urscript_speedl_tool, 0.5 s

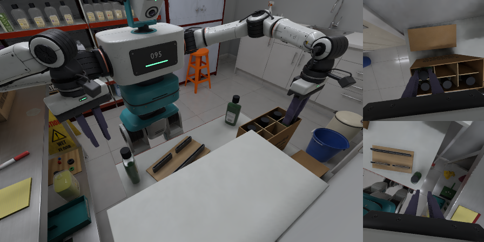R -251 352 335, 0 100 0, -67 0 -74, 26. L 406 407 474, 0 100 0, -85 0 -53, 30. Base. Camera 586, -1 65 76, 100 2 0

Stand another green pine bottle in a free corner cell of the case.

speedl(in_tool([0.000, 0.000, 0.000, 0.00, 0.00, 0.00]), a=5) # right
rq_move(203) # right
speedl(in_tool([-0.001, -0.001, 0.031, 0.00, 0.00, 0.00]), a=5) # left
rq_move(205) # left
set_base([0.000, 0.000, 0.000])
